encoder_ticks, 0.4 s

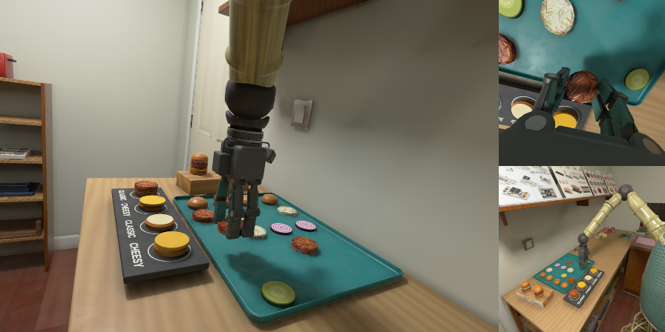R joints 134 24 30 115 -58 -45 60, 662 -141 78, 0 0 -100, -6 -100 0, 51. Torso joints 672. Base. Camera 415 -539 285, 54 81 -21, 84 -53 14
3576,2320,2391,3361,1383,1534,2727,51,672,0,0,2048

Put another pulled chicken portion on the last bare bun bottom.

3620,2258,2436,3437,1406,1557,2828,49,672,0,0,2048
